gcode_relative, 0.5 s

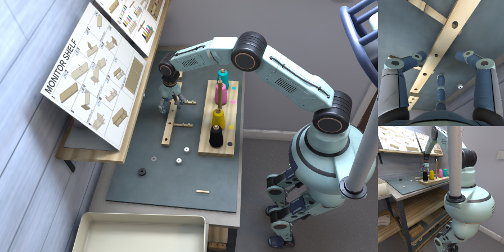R 605 -208 935, 13 -1 -99, 99 -8 13, 66, tips 0 -41 147, 35 21 147, -36 21 146. Base. Camera 374 771 2053, 10 -61 -79, -100 -6 -8

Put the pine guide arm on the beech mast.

G91 G1 X-0.3 Y-0.6 Z-20.3 A0.0 B0.0 C0.0 S66.0
